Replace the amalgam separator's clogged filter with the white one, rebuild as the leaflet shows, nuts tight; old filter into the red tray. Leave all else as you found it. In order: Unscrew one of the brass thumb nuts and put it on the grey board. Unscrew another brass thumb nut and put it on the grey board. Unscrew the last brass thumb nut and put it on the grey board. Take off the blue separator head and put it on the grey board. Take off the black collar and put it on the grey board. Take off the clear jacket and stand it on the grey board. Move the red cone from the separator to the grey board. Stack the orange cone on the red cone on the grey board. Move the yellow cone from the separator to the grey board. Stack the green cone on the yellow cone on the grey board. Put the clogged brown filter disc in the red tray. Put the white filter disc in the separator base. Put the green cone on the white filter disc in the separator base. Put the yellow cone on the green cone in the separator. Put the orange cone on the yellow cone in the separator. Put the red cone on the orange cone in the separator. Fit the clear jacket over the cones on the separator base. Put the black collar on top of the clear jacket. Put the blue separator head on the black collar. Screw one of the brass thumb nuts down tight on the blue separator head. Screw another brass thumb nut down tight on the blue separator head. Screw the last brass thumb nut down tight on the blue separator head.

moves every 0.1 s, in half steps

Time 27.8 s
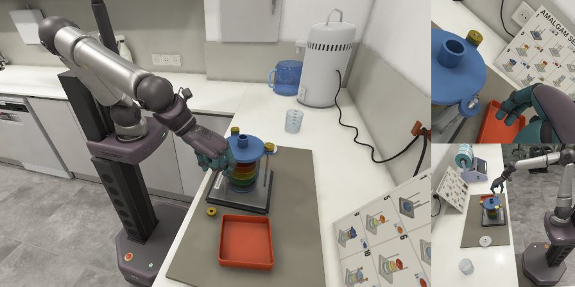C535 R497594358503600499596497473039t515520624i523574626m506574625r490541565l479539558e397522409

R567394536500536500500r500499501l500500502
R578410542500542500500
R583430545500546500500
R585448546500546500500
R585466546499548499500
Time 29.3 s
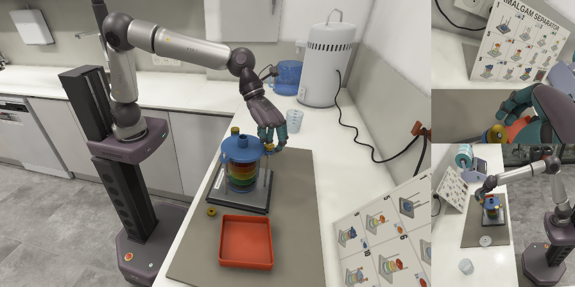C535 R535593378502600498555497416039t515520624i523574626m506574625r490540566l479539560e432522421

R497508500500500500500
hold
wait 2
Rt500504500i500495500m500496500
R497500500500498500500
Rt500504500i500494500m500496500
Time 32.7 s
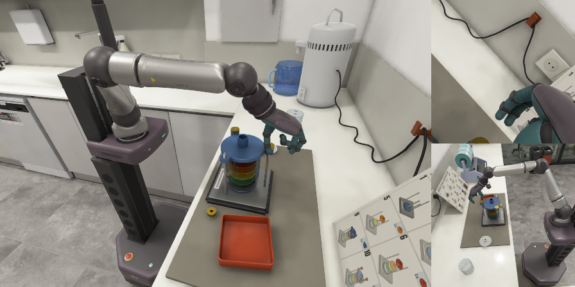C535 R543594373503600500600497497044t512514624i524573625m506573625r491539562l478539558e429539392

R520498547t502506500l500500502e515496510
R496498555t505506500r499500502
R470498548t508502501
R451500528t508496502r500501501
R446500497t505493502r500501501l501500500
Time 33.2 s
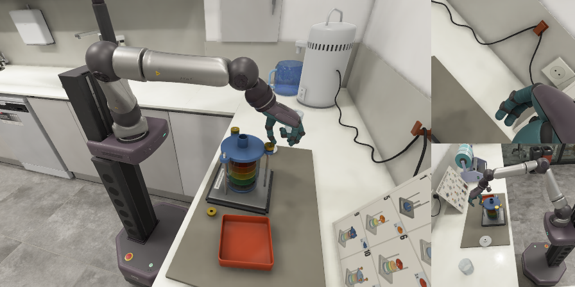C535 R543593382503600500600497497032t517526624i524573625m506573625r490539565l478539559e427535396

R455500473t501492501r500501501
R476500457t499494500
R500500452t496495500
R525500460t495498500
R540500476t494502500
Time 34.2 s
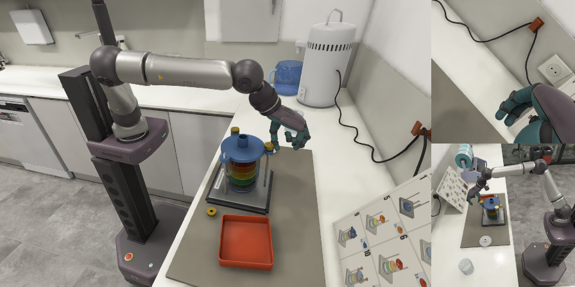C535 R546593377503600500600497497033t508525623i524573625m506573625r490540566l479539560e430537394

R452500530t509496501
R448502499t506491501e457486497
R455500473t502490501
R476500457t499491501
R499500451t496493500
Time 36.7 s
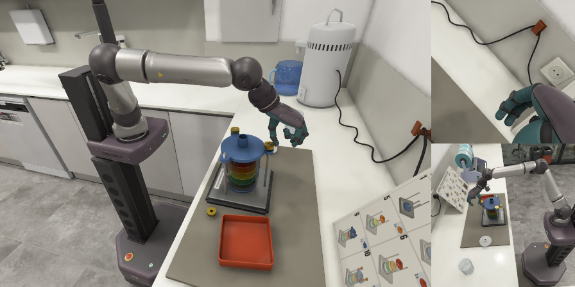C535 R545593381503600500600497498033t515525624i524573625m506573625r490540566l479539560e429536395

R447500496t502493501
R456500474t500494500
R467500471t498496500
R473498482
R480498496t498502500
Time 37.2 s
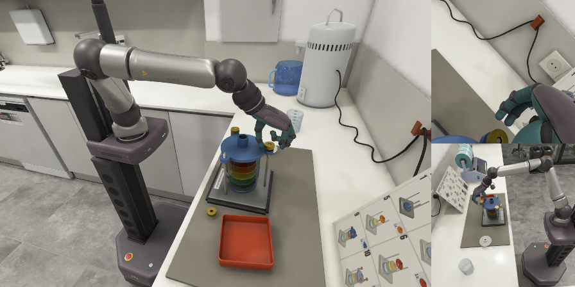C535 R537593377503600500600497497042t517517625i524573625m506573625r490540566l479539560e421534395

Rt498503500
Rt499503500
hold
hold
Rt500506500i500495500m500496500
R497498500500498500500
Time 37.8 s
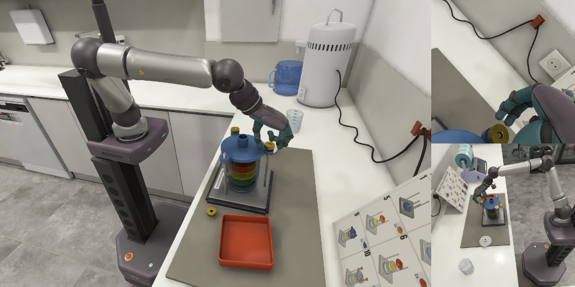C535 R535593377503600500600497497038t515520625i524573625m506573625r490540566l479539560e420533395

Rt500506500i500495500m500496500
R497500500500500500500t500505500i500495500m500496500
Rt500505500i500495500m500496500
Rt499500500i500495500m500496500
Ri499500500m500496500
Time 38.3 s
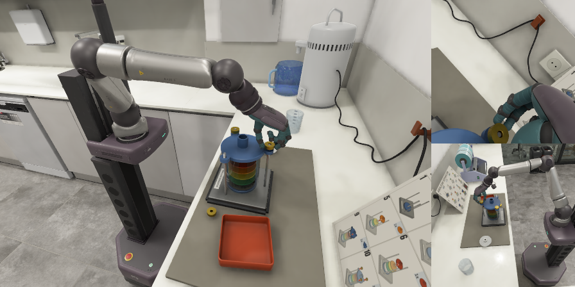C535 R535593377503600500600497497024t515527625i524565626m506566625r490540566l479539560e420534395

R499498501500494500500t500499499m500496500
R499498501500466500500m500495500
R497498500500432500500t501508498i500496499m500499499
R497500500500408500500t501513497i500494498m500498498r500500497l500500497e535600416
R497500500501402499500t500511498i500495499
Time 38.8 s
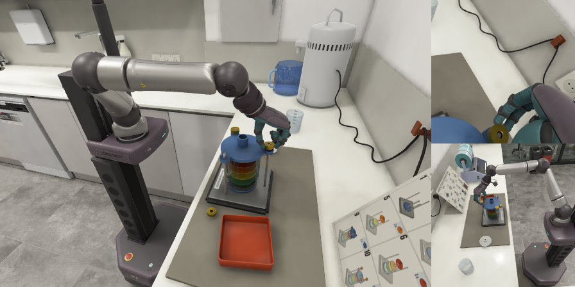C535 R535593377502600500596498529022t515527624i524565625m506564625r490540565l479539559e423543386

R497498500501414499500t500510498i499495499m500496498r500500497
R499498501500434500500t500511498i499494499m500495498r500500497l501501498
R497494503500460500500t501512497i499493498m500494498l501501498
R497492503t501513497i499492498r500500497l501501498
Rt501512497i499493498r500500497l500500498
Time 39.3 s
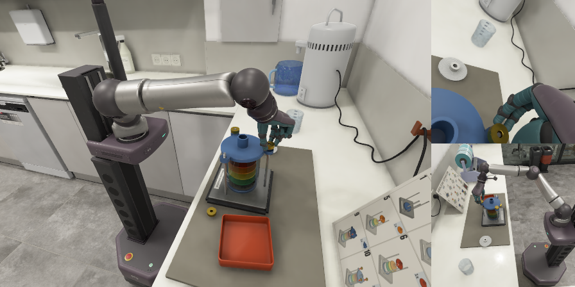C535 R535593377502600502573497569021t515528624i524564625m506564625r490540561l479540555e433555380

R499494501t500510498i499494499m500496499l500500498
Rr500501497l500500498
Rl500501498
Ri499494498
R499496501
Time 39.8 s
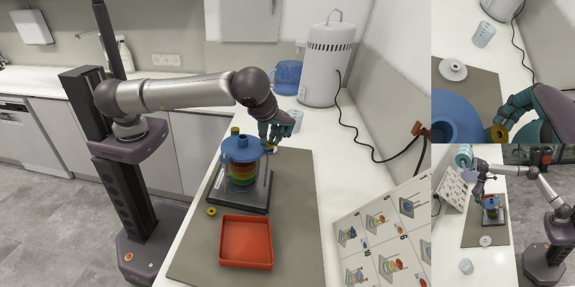C535 R535592377502600502573497569021t515528625i524564626m506564625r490541557l478541552e433555381

R499486501m500495498r499502499l500501499
R497472503
R499450504
R505432510500502500500
R529426531500510500500
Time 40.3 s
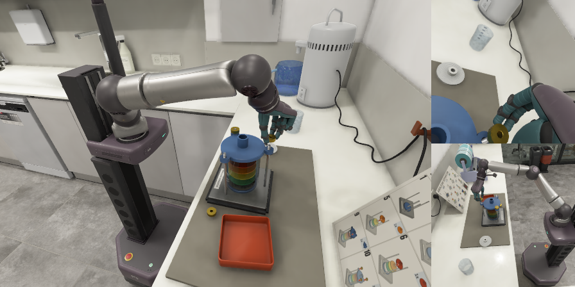C535 R535585377502600502573497568021t515528625i524564625m506564625r490543556l478542551e435553383

R554432554500520500500
R578450578500526500500
R589468587500530500500t502513497i499493498m500495498
R593484591500532500500t501511497i499494498
R594494589499534499500t501512497i499493498e563496553
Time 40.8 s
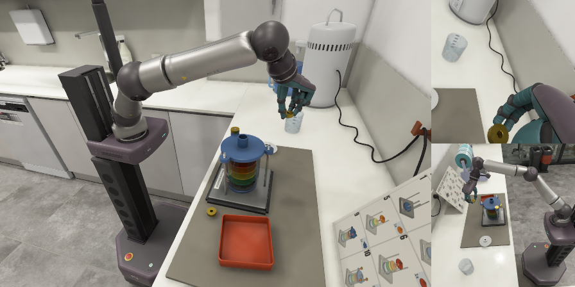C535 R552575392502600502584497554021t515528625i524564625m506564625r490543556l478542551e447548394

R594510589499532499500t501514496m500494498
R590528585499532499500i499492498
R581554577500528500500
R571576568499526499500
R556598555499520499500
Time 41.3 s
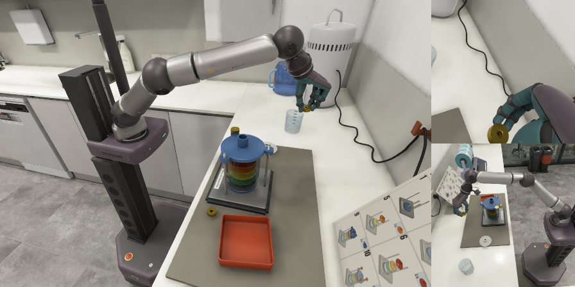C535 R571583410502600501594498533021t515528624i524564625m506564625r490543556l478542551e459550404

R544612544500516497500
R532622531501512499500
R521626521501508499500e519536488
R514630515500506500500e517540483
R508628509
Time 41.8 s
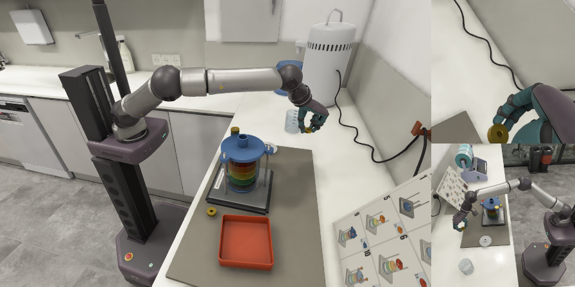C535 R579610418502600501597498524021t515528624i524564625m506564625r490543556l478542551e463556404

R502624504t502512497i498493498
R499614501t501509498i498494498m500496498
R497592500
R497568500
R497546500
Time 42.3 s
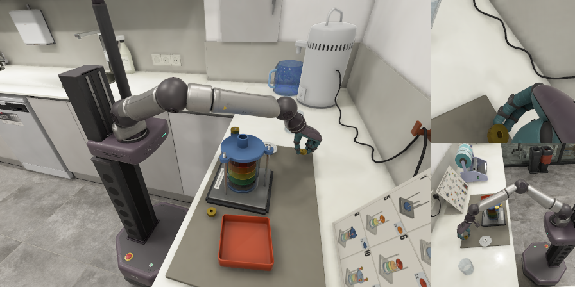C535 R580633418502600501597498523021t515527625i523564625m506564625r490543556l478542551e466563401

R497530500
R497518500
R497506500
hold
Rt501512497m500496499
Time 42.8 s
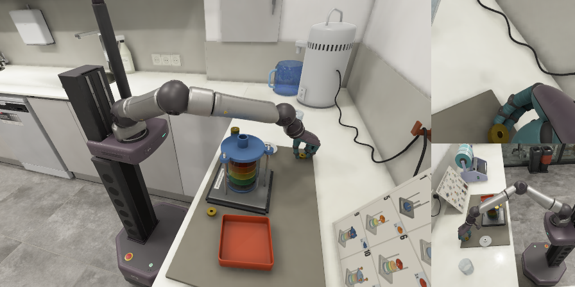C535 R580637418502600501597497523021t515527625i523564625m506564625r490543556l478542551e467565401

Rt501513496i499493498m500495498
Rt501511498i499494499m500496499
Rt500503499i500498499m500499499
R497498500t500498500i500501500m500501500
Rt500496500i500503500m500503500
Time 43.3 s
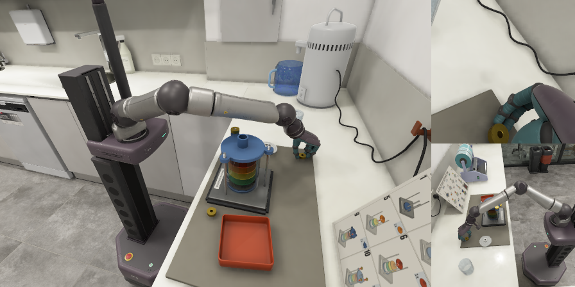C535 R580637418502600501597498523024t515526624i524565625m506565625r490543556l478542551e467565401

R497494500t500495500i500505500m500505500
R497476500t500493500i500508500m500509500r500500503l501498503
R497450500m500507500r500499504l501497504
R497416500t500498500r500498507l500499503e489476506
R497390500r500499504l500499502e488468511
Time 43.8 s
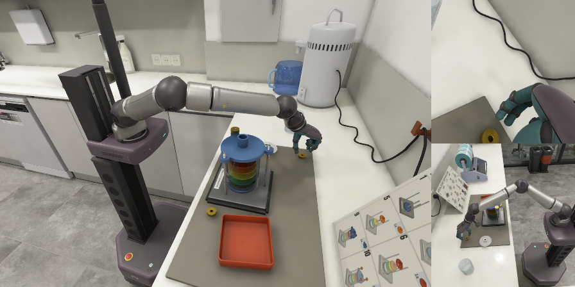C535 R580630418502600501597498523039t515519624i524573625m506574625r490541560l478540554e466562401

R496370499500502500500r500500504l500500502e487462515
R491362498500504500500r500500502
R484360497500508500500r500500502l500500502
R476362494500512500500r500500502
R463364494500518500500l501500502
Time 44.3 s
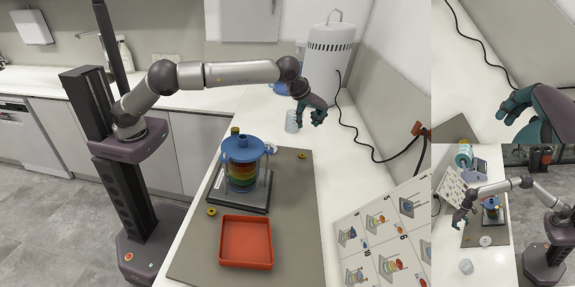C535 R578601418503600500598497519039t515520624i524574625m506574625r490541565l478540557e461551405

R451370489500524500500r500499501
R434382484500532500500
R419396479500540500500l500500501e421422523
R408420477500546500500
R405440477500548500500l500499501
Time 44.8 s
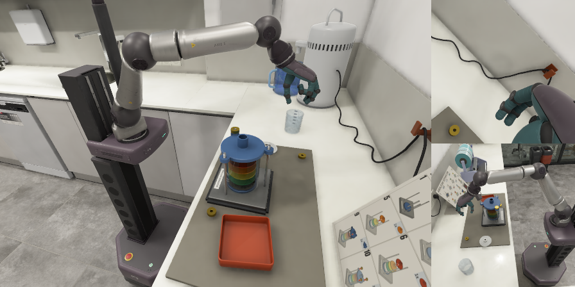C535 R562575414503600500599497490039t515520624i524574625m506574625r490540566l478540559e446534411

R405462477500548500500
R407476479500548500500
R405488477501548501500
R405496477500548503500
R405500477500548503500
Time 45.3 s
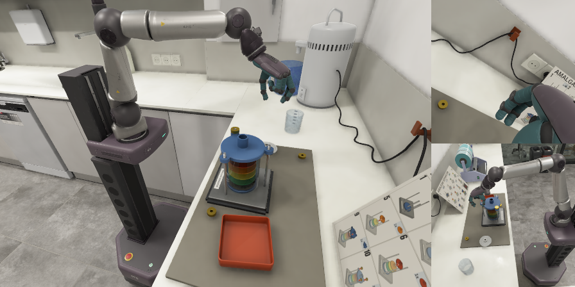C535 R543571409503600499591497458039t515520624i524574625m506574625r490540566l478539560e427520423

R405504477499548501500
R405506477500548500500
R405510477500548500500
R405518477500548500500
R409532478499546501500
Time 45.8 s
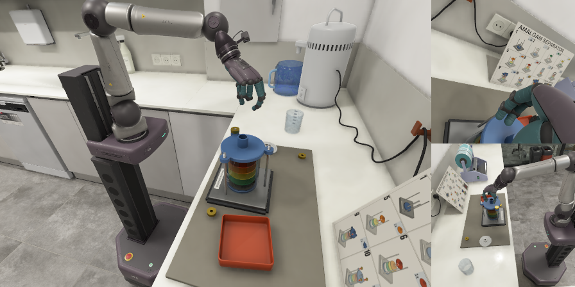C535 R521574404502600498567497426039t515520624i524574625m506574625r490540566l478539560e413514437

R425560482499536501500
R447582488500526500500
R471588493
R487574497
R496554499
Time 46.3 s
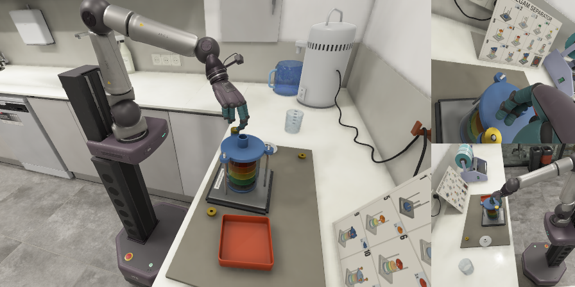C535 R512590402502600498555497417039t515520624i524574625m506574625r490540566l478539560e410513442

R497536500
R497520500
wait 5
R499498499
hold
R497498497
hold
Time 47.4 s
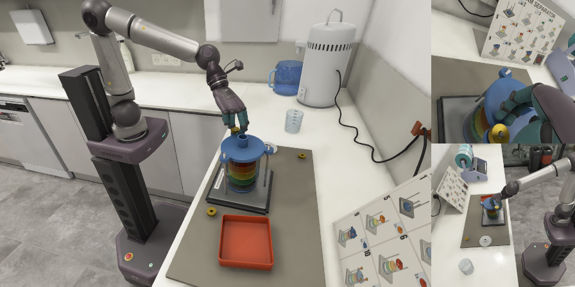C535 R512594402502600498555497417039t515520624i524574625m506574625r490540566l478539560e411513440

hold
hold
Rt500505500i500495500m500496500
hold
Rt500505500i500495500m500496501
Rt500504500i500495500m500496500
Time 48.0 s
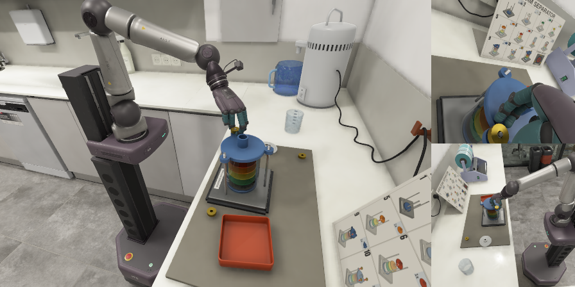C535 R512594402502600498555497417030t515525624i524569625m506570625r490540566l478539560e411513440

Rt500504500i500495500m500495500
Rt500504500i500495500m500495500
Rt500499500i500495500m500495500
R499500499501496501500t500501500i500499500m500499500
R497500500501472501500t500509498i499497499m500498499r500501499l501500499
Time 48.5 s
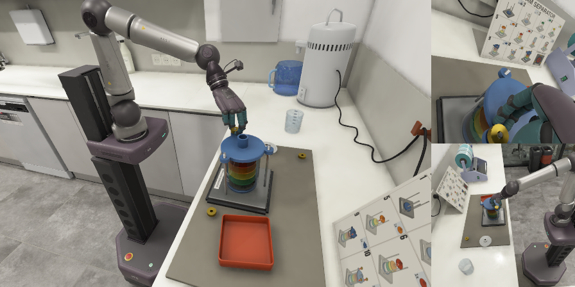C535 R512594401502600498556497417024t515526625i524564626m506565626r490540566l478539560e411513440

R496500502501442501500t501516496i499494498m500495498r500500497l501500497
R494500500500422500500t501519494i499492497m500493497e470498503
R496498499499418499500t501517495r500500497l501500497
R497498497499420499500i499490497m499491496r500500497l501501497e480502469
R499498499499420499500
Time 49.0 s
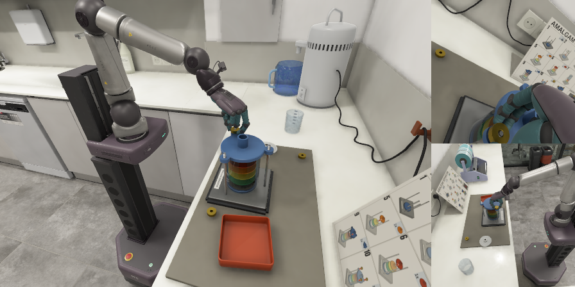C535 R512594402501600499589498455020t516529624i524564625m506565625r490540562l479539556e406513440

R500498497501424499500r500500497l500500498
R499498499501432499500t501517495m500492497l500500498e489514428
R499498499501454499500r500501497l500500498
hold
hold
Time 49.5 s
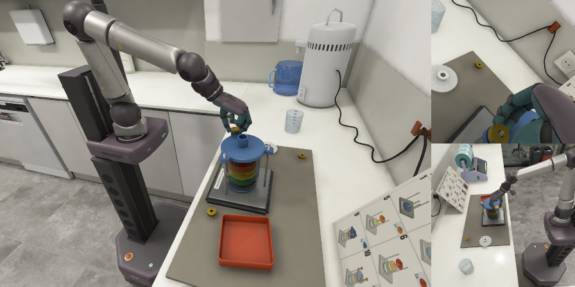C535 R512594402502600500600498496020t516529624i525564625m506564625r490540558l479540552e404515428

Rr500501499l500501499
hold
Rt500514496i498493498m500494498
R499498499500498500500t500505499i499497499m500498499
R500496500t500499500i500501500m500501500r500499500l500499501
R506498500t500497500i501503500m500503500
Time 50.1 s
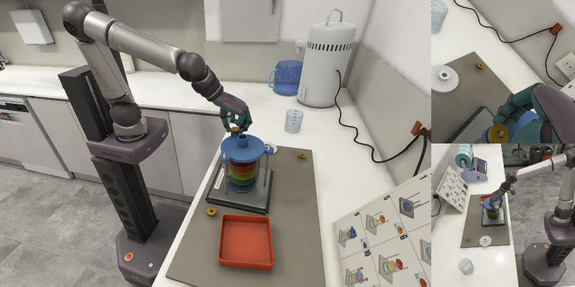C535 R512594402502600500600498497023t516527625i524565625m506566625r490541557l478540552e404515427

R513498498t500496500i500505500m500505500
R519500485t499493500i500509500m500507500r500500503l501499503
R524500470t499495499i499507500r500499504
R535500470t498498499r500500507
R544500480t498502499r499501504l500501504
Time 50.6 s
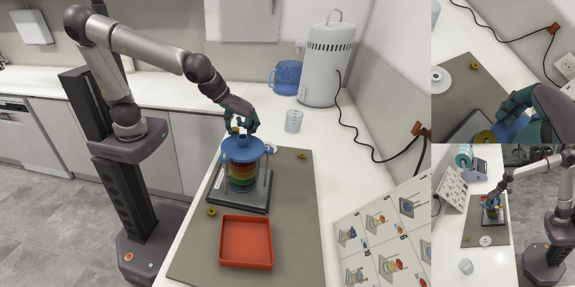C535 R517594397502600500600498497044t515514624i524574625m506573625r491540563l479539555e407517421

R546498506t498505499m500501500r499501503
R539498532499500499500t500507500r500500502
R516498549t502507500l500500502
R491498556t505506500r500500501
R463500542t507502501
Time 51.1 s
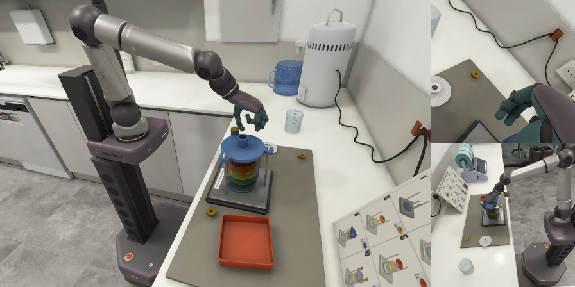C535 R523593403503600500600497498033t511526623i524574625m506573625r490540566l478540559e412517421

R449500521t507497501
R449502492t504494502
R459502468t501491501
R479502454t498491501
R500500449t494493501
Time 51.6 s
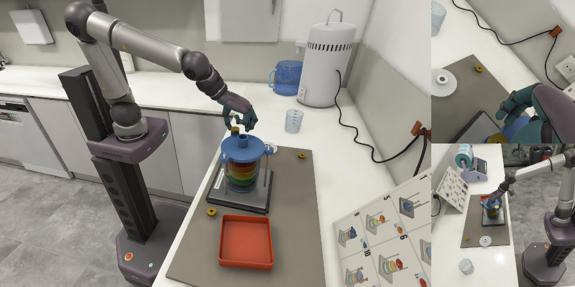C535 R515593401503600500600497497041t523517625i524574625m506573625r490540566l478540560e406515426

R526500459t491497500
R543500476t491502500
R546500506t494506499
R537498530t498508499
R514498547t501507499
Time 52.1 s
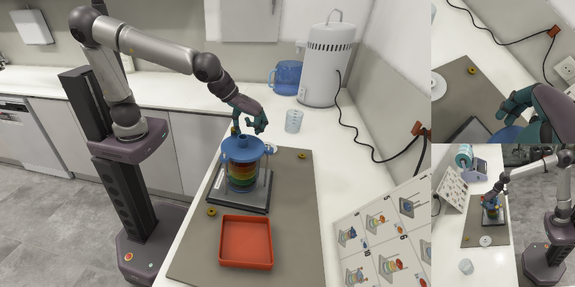C535 R522594398502600500600498497042t509516624i524574625m506573625r490540566l478540560e412518419

R490498553t504506500
R466500542t507502501
R449502521t507496502
R447502493t506492502
R456502469t502489502e473498503
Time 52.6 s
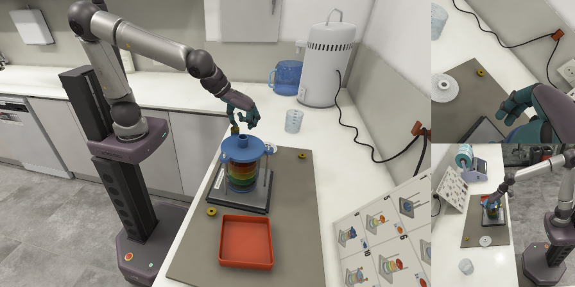C535 R517593405503600499600497498032t520526624i524574625m506573625r490540566l478540560e408515427

R477502453t499488501
R501502448t495490500
R524500458t492495500
R543500476t492501500
R546498506t494505500
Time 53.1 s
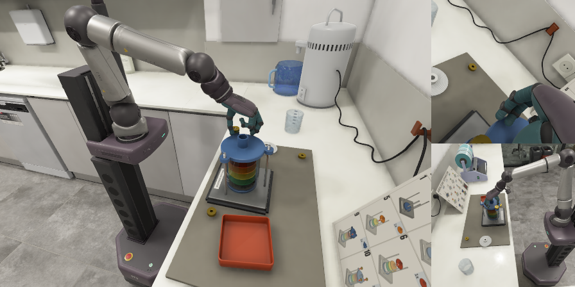C535 R520593397503600500600497497047t513511625i524574625m506573625r490540566l478540560e409517420

R537498530t497508499
R514498547t501509499
R490498553t505508500
R466500545t508504500
R449502524t509497501
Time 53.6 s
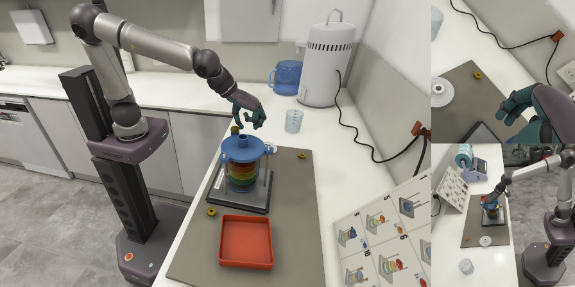C535 R521593405503600500600497498029t513529622i524574625m506573625r490540566l478540560e411516423

R447502493t507493502
R456502469t503490502
R479502452t499490502
R503502449t495493501
R527502460t494498500
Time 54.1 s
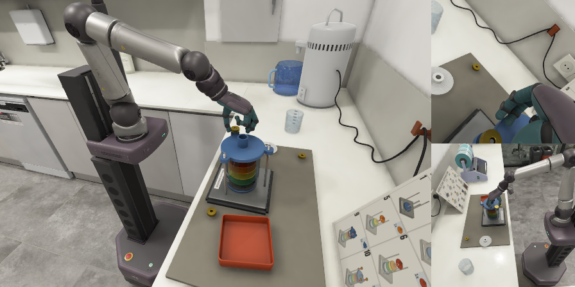C535 R516593399503600500600497497045t518514625i524574625m506573625r490540566l478540560e407516425

R541502481t495502500
R543500509t498504499
R536498532t500505499
R513498546t502505500
R488500553
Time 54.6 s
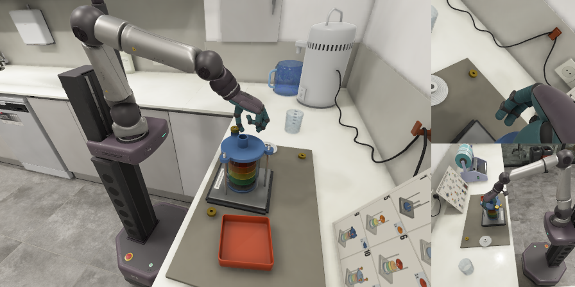C535 R524593402503600500600497498035t512524624i524574625m506573625r490540566l478540560e412518420

R463500539t505499501
R449500519t504495501
R448500489t501494500
R457500470t498494500
R466500469
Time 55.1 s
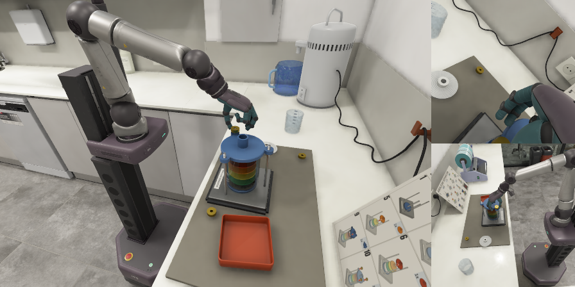C535 R515593403503600500600497497041t518518624i524574625m506573625r490540566l478540560e407515428

R472500480t497499500e483500504
R481500494t497501500e487500502
R489500501t499502500
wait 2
Rt500501500
Rt500505500i500495500m500496500
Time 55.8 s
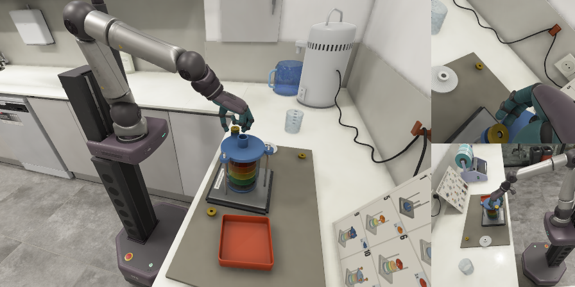C535 R512593401503600500600497497039t515519624i524574625m506573625r490540566l478540560e404515428

hold
Rt500505500i500495500m500496500
Rt500504500i500495500m500496500
Rt500504500i500495500m500496500
Rt500504500i500495500m500496500
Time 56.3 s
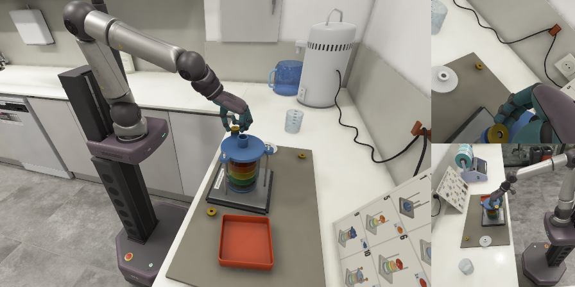C535 R512593401503600500600497497025t515526625i524566625m506567625r490540566l478540560e404515428

Rt500500499i500495500m500496501
Ri500500499m500496501
R497498500500496500500i500501500m500495500
R497498500500470500500t500504500i500497499m500499499
R497498500500436500500t501509499i499494499m500497498r500500498l501500498
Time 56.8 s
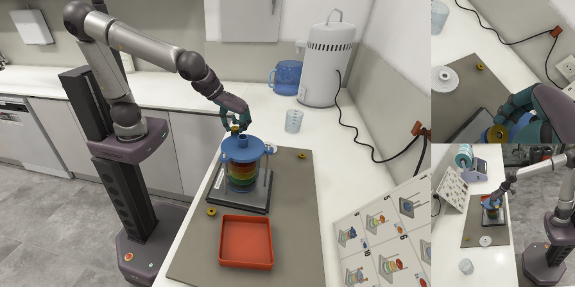C535 R512593402503600500600497502023t515525624i524564625m506563626r490540566l478540560e404515427

R497498500500410500500t500508499m500498498r500500497
R497498497500400500500t501508498m500496498r500500497l501500497
R499498499500412500500t501509498i499495499r500500497
R499500499500432500500t501510497i499494498m500495498r500500497l500500498
R497496500501460501500t501511497i499493498m500494498r500500497l500500498
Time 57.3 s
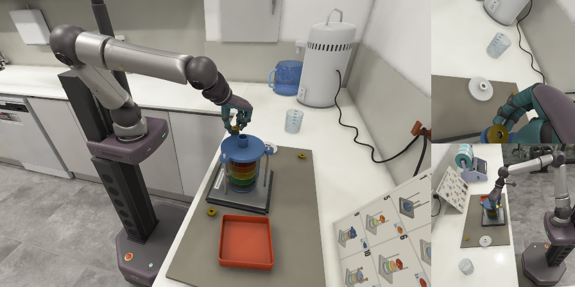C535 R512593401502600501578498562021t515527624i524564626m506564625r490540562l479540556e407528400

R497492500501480501500t501513497i499492498r500500497l500500498
R497492500500494500500m500493498r500501497l500501498
Ri499492498l500501498
Rr500501498l500501498
Rr500501498l500501498
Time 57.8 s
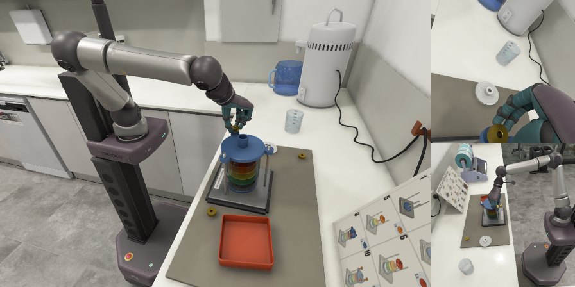C535 R512592401502600502573498569020t515528624i524563626m506563626r490541557l478541552e408529398

hold
R497496500
R497486500r499502499
R499472501
R500448503
R506430505
